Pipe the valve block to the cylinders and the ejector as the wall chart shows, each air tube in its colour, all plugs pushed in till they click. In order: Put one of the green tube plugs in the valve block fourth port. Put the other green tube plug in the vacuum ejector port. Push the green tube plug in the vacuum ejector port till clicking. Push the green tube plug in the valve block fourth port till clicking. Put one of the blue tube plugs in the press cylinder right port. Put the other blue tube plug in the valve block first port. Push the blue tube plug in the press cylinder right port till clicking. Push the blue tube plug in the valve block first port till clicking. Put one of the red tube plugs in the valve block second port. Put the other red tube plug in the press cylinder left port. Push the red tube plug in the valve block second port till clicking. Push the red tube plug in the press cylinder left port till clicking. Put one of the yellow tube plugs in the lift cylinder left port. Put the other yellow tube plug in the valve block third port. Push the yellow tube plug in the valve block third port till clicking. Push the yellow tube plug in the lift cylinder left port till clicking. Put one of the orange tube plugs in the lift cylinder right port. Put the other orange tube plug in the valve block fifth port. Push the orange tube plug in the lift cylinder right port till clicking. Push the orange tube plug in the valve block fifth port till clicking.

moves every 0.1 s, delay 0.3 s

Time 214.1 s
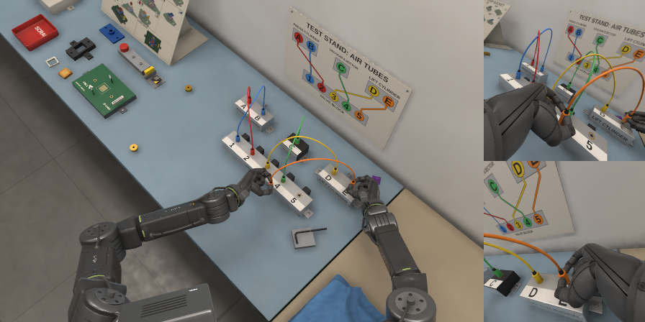C559 R578795405440552560573507568003t514527591i515549591m506538555r492536549l481534544e582737297 L520789401589546505505500400003t516472590i515450591m505462554r491465549l482466544e413767347

R499499498486499487500t500507497m500500499l501501499
Rt500506498 Lt499496498
R499499498495500496500t500504498i501496498
hold
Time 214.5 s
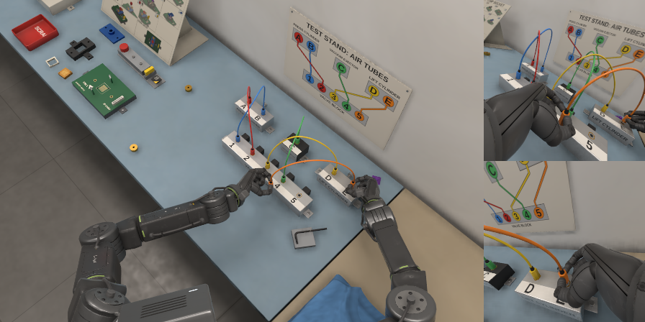C559 R578796405445565552573507568003t515527591i515549591m506538555r492536549l481534544e581736298 L520789401589546505505500400003t516472590i515450591m505462554r491465549l482466544e413767347

Rt500505498i501495498
Rt499504498i500496498
Ri500495498m500500501l500499501
R498501497t500508497i501492496
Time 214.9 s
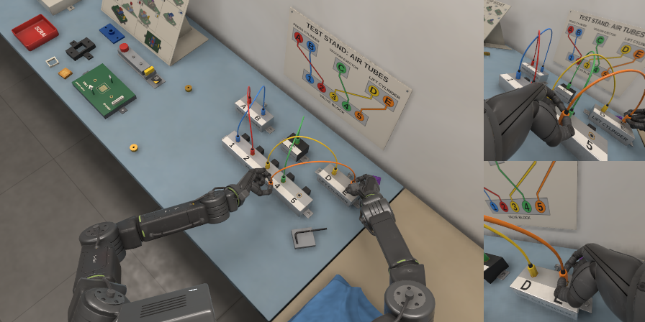C559 R578797405450573546573507568003t515528590i516549591m506538554r492536548l482535543e581733300 L520789401589546505505500400003t515472590i515450591m505462554r491465549l482466544e413767347

R498503497t501511495i502490494
R499504497t501512494i502489493m500500499
R499505497t502514493i503487492l500501499
R498504497t502516491i502485491r500501499
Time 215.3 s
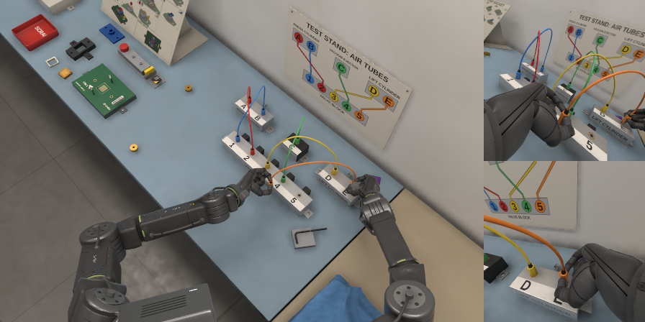C559 R578797405450573546573507568003t514528590i515549591m506538554r492536548l482534544e581733300 L520789401589546505505500400003t515472590i515450591m505462554r491465549l482466544e413767347

R497503497t502518490i500484490
R497503498t503520488i503482487m500500499
Rt503521487i504480485
hold
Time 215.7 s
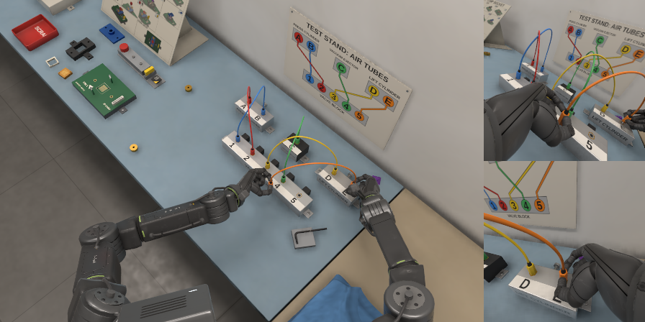C559 R578797405450573546573507568002t514528590i516549591m506538553r492536548l482535543e580734300 L520789401589546505505500400003t515472590i515450591m505462554r491465549l482466544e413767347

hold
hold
hold
R498500498t501510495i502489494
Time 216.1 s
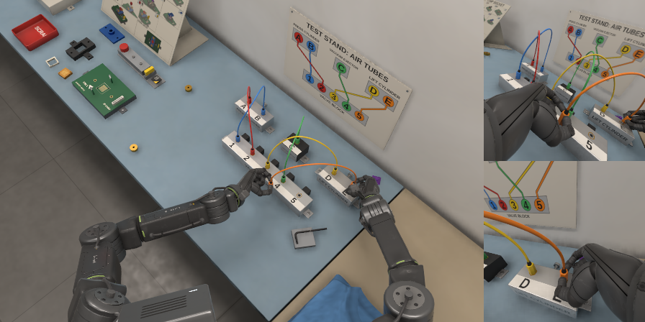C559 R578798405450573546573507568002t514529590i516549591m506538553r492537547l482535543e580734300 L520789401589546505505500400003t515472590i515450591m505462554r491465549l482466544e413767347

R498498498t500499500i500499500
R498493498502500499500i499501500
R498487498503500497500t500498500i499502500
R498484498504500496500t500498500i499503500
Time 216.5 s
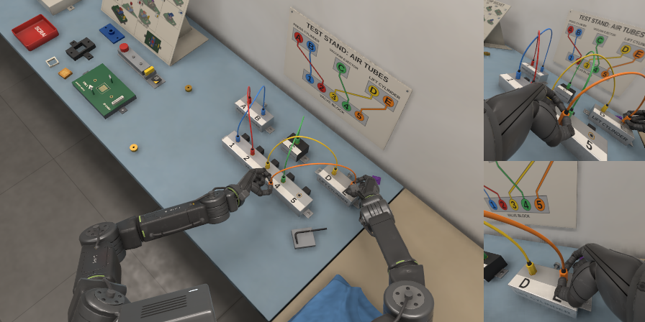C559 R578798405450573546573507568002t515529590i517549592m506538553r492537547l482535543e580734300 L520789401589546505505500400003t515472590i515450591m505462554r491465549l482466544e413767347

R499484497504500496500t500496500i500503500
R499489498504500497500t500497500
Ri499503500m500499504r500500502l500500502 L500500499
Rm500500505r500498505l500498504
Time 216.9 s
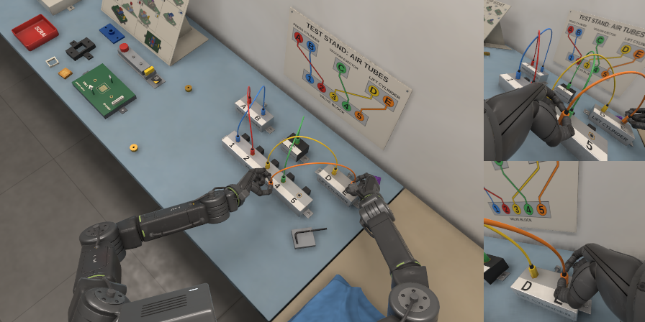C559 R578794405452573548574503568005t514526590i515552592m506538553r492537547l482535543e582733298 L520789401589546505505500400003t515472590i515450591m505462554r491465549l482466544e413767347

Rm500500505r500497504l500499503
R499499498m500500505r500498504l501498504
Rm500500505r500500503l501499503
hold
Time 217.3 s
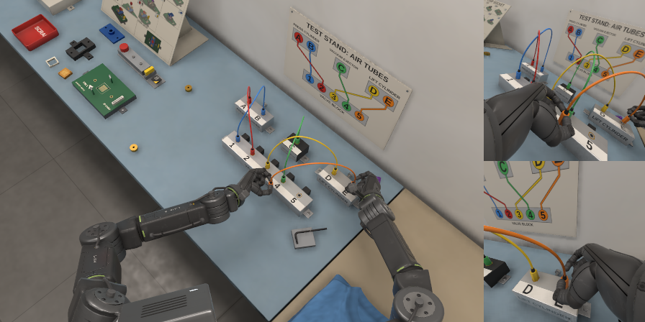C559 R578793405454573550574500568009t514524590i515555592m506537556r492535550l482534546e583734297 L520789401589546505505500400003t515472590i515450591m505462554r491465549l482466544e413767347

R500500497r500500502
R501500497l500500501
R501500497t500505501i501495500r500499501l500500501
R500500497
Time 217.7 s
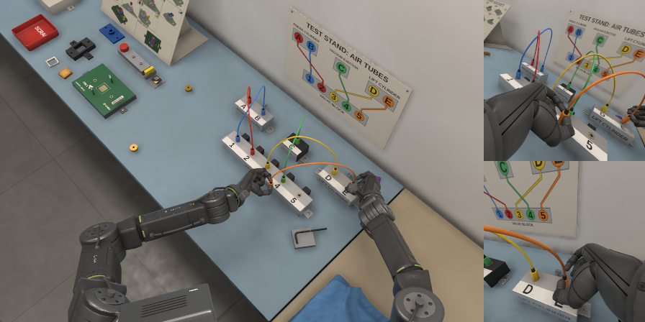C559 R578793405454573550574500568009t514524590i514555592m506537562r492534554l482533549e584734296 L520789401589546505505500400003t515472590i515450591m505462554r491465549l482466544e413767347

Rt500504500i500495500
Ri500496500
hold
Rt500501500
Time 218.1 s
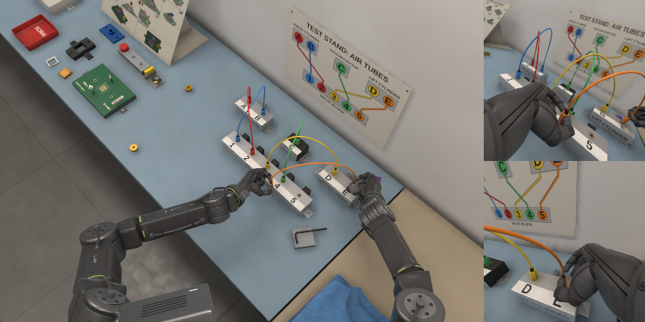C559 R578793404454573550574500568004t514528591i515551592m506537562r492533555l482533550e584734296 L520789401589546505505500400003t515472590i515450591m505462554r491465549l482466544e413767347

hold
Rt501501499i501497498m500499499r500500499l500500499
R499500499m500500498r500500498l500500498
R499502499t500501499m500500497r500500498
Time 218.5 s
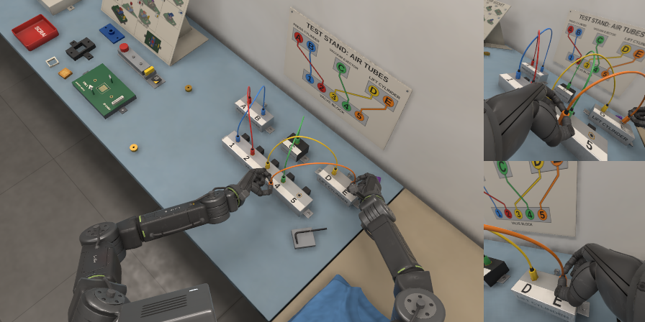C559 R578793404454573550574500568001t514529591i515548592m506537562r492533555l482533550e584734296 L520789401589546505505500400003t515472590i515450591m505462554r491465549l482466544e413767347

R499505499i500498500r500500498l500500498
R499507499m500500498l500501498
R499509500i500498500r500501498
R499512500m500500499
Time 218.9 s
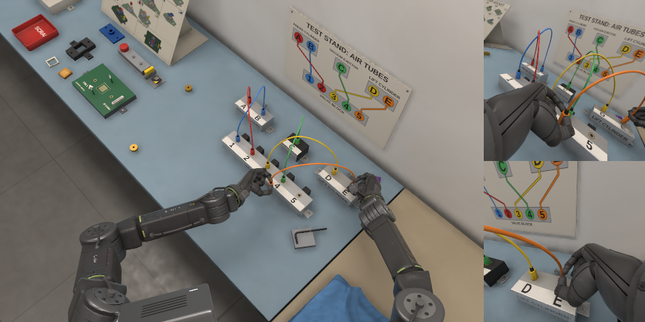C559 R578793405454573550574500568000t515530590i516546591m506537560r492533553l482533548e584734296 L520789401589546505505500400003t515472590i515450591m505462554r491465549l482466544e413767347

R499513500
R499514500
R499514500
hold
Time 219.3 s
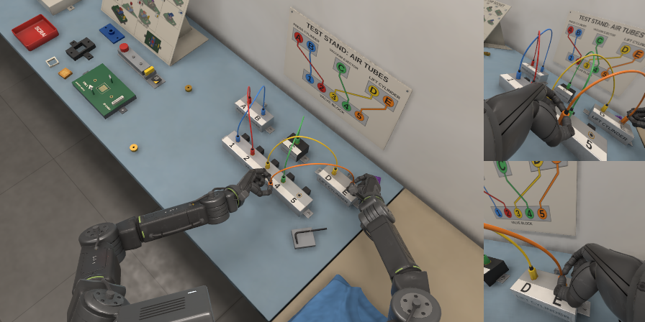C559 R578794405454573551574499568000t516529589i516545590m506537558r492534551l482534546e583735297 L520789401589546505505500400003t515472590i515450591m505462554r491465549l482466544e413767347

hold
hold
R498509500
hold
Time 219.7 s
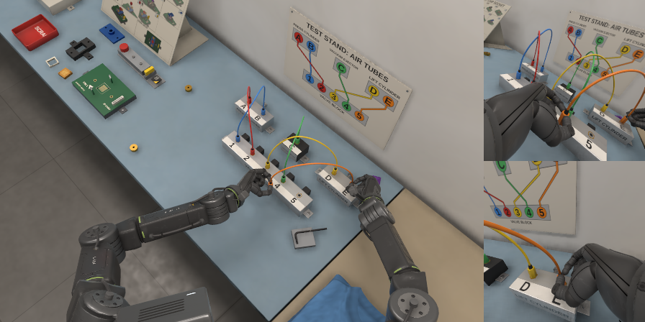C559 R578795404454573551574499568000t519529589i516545589m506537558r492534551l482534546e582736297 L520789401589546505505500400003t515472590i515450591m505462554r491465549l482466544e413767347

R498508500t496503500i500498501
R498506499t496506499i500496500m500500499r500501499l500500499
R499504499t497508498i501494499m500500497r500501498l500501498
R499501499
R499498498r499500498l500501498 Lt499497499i501504498
R499497499i501493498m500500498r499500498
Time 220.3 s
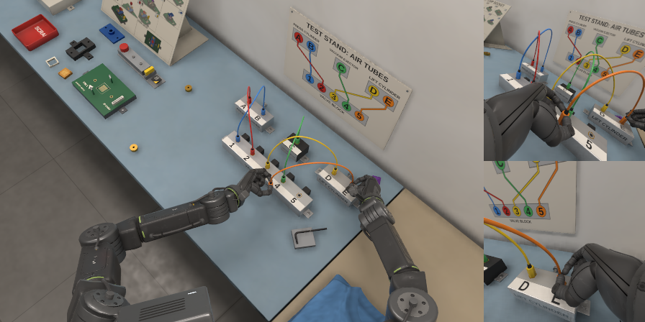C559 R579796405454573551574500568000t519529589i516545589m506537558r492535551l482534546e582736298 L520789401589546505505500400003t515472590i515450591m505462554r491465549l482466544e413767347

R499494498t498506498i501495498 L501497499
R503489494t500502499i500498499m500501500r501500500 L508487497500498500500e507495506
R507482489t502499500i500501499m500500501r501500501l500500501 L517475496500496501500
R513475483t502497500i499502499 L526462494500494502500
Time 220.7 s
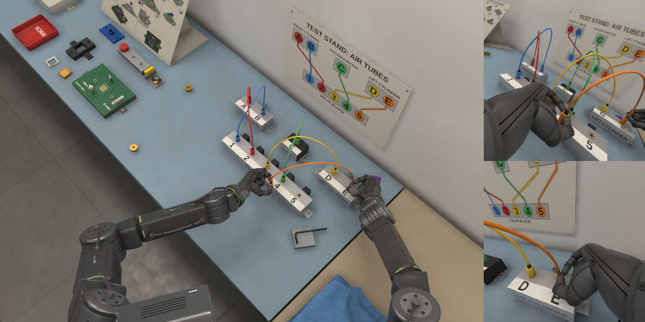C559 R579795404454573550574500568000t518530590i517545591m506537555r491535548l482535544e583736297 L520789401589546505505500400003t514472590i515451591m505462554r491465549l482466544e413767347

R515470479500499500500t499492501i498510501m500499504r500499503l500500502 L533454492500493503500
R515464479500498501500t497488500i498514501m500500505r500499504l501498504 L537451492500491504500
R513460480501497501500t496491500i498512501m499500505l500499503 L539454492500491504500e549490514
R509455483502496502500t497495500m499500504r499500503 L535472492499492504500
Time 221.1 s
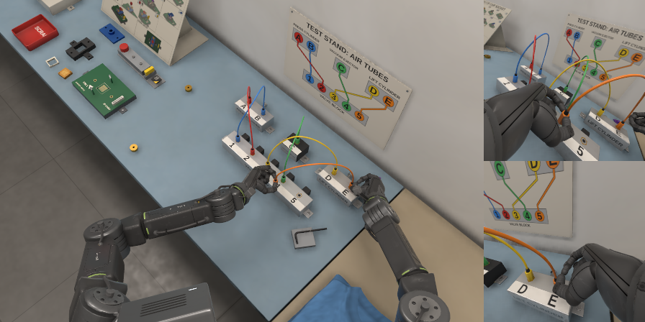C559 R581791402454573550574500568000t519530590i517545590m506537555r492535549l481535544e586733294 L524783401588546508509500400003t513472591i516451591m505462554r491465549l482466544e417765349

R505456485502495503500l500500501 L528492493499493503500
R503466485503493504500m500500502r500500503l501499502 L518512495
R502482484503491504500r500500502l501499502 L509524497t501496498
R502505485504492504500 L503531499
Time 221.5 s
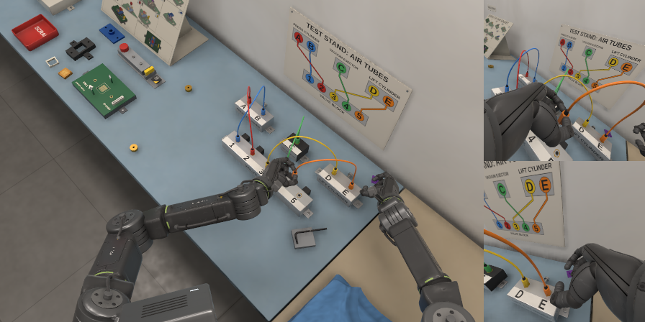C559 R586779396452572550572500569016t515519590i514559591m505537560r492534553l481534547e593724286 L536769399585550516518500402003t513472591i516451591m505462554r491465549l482466544e431763353

R502525488504493503500l500500501 L501534499e502511491
R501538491503495503500 L500535499e501511491
R501543492502496502500 L499534499e501510491
R501539492502497502500 L499534499e502511490
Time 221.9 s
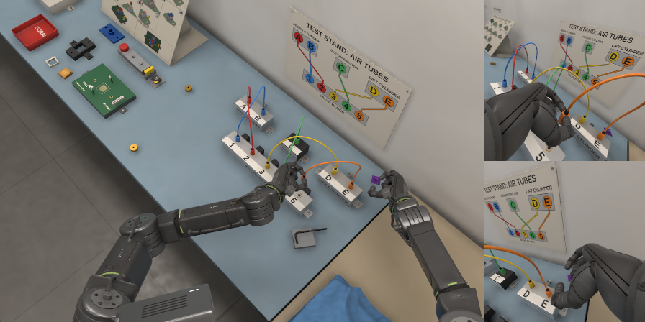C559 R587771392445568548566500575016t514519590i514559591m505537562r492534555l482533550e596718281 L541775398583552519522500402003t514472590i516451591m505462554r491465549l482466544e437766351

R501532493502497502500 L498531499e503510491
R500521495 L498523499e503507493
Le502503497
hold
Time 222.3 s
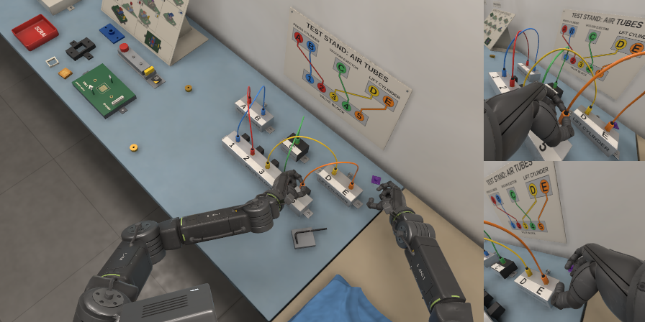C559 R588784389440565547562500579016t514519590i514559591m505537562r492534555l482533550e596731279 L541786398584552519522500402003t514472590i516451591m505462554r491465549l482466544e437769348

L499501499
hold
hold
hold
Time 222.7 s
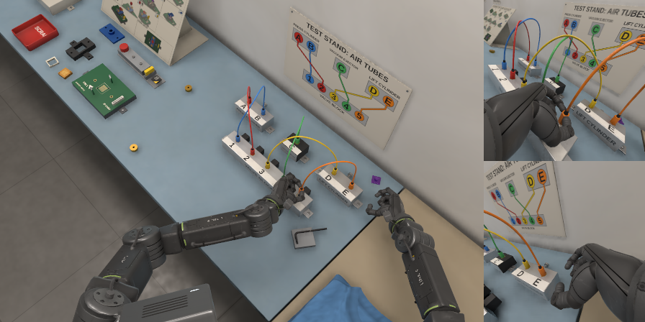C559 R588789388439564546560500580016t514519590i514559591m505537562r492534555l482533550e595739278 L541792398584552519522500402003t514472590i516451591m505462554r491465549l482466544e437771346

hold
R497498499 L498499500
hold
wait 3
L498502500497500501500
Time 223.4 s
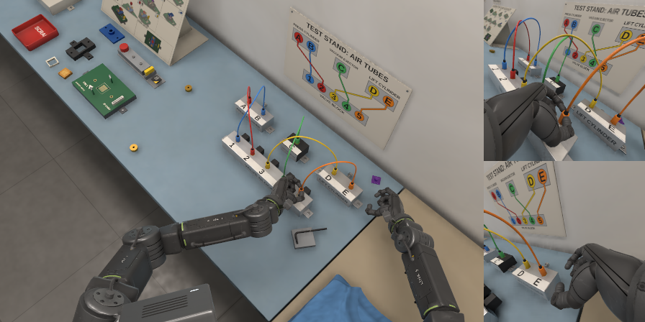C559 R588789388439564546560500580016t514519590i514559591m505537562r492534555l482533550e595739278 L541792398583552519522500402003t514472590i516451591m505462554r491465549l482466544e437771346

L498503501494500501500
L498504501
L498503500t502496498i500503499
L498503500
R498499499 L499503499
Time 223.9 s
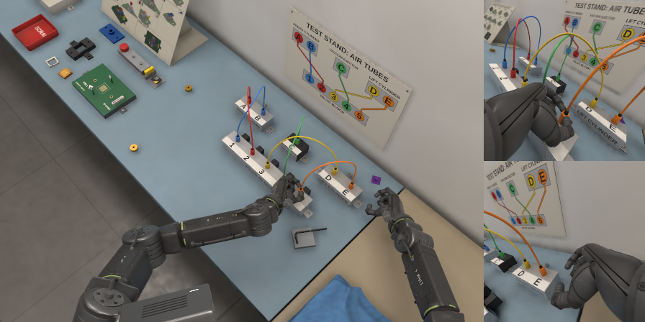C559 R588789388439564546560500580016t514519590i514559591m505537562r492534555l482533550e595738278 L541793398583553517522497402003t514472590i516451591m505462554r491465549l482466544e437771347

L499504499
L499504499499500501500
L499503499498500507500
L500502499497500514500t499496498
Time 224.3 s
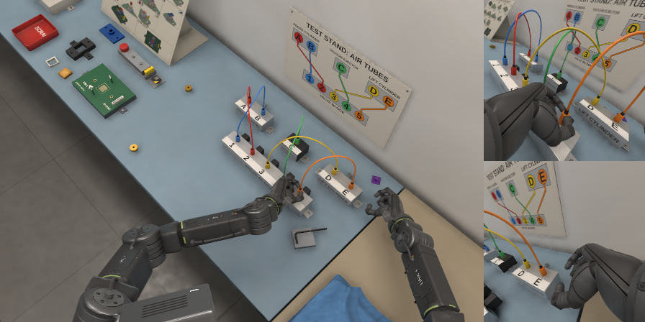C559 R588789388439564546560500580016t514519590i514559591m505537562r492534555l482533550e595738278 L541794399583553516522495403003t515472590i515451591m505462554r491465549l482466544e437771347

L500501499496501519500t499495498i501504498r500500499
L500500499495501520500t499494498i501505498m500500499r500499499l500500499
L499500499496501515500t499493497i501506497
Lt499496499i500503499r500499499l500499499
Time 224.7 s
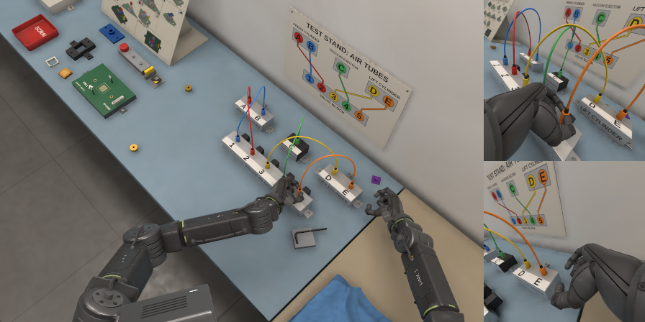C559 R588789388439564546560500580016t514519590i514559591m505537562r492534555l482533550e595738278 L540795399580559515522495403003t516472590i515451591m505462554r491465549l482466544e438770348

Lt499497499
L499499499l500500501
Lt500496498i501504498r500501500
Lt500497499m500500501r500501501
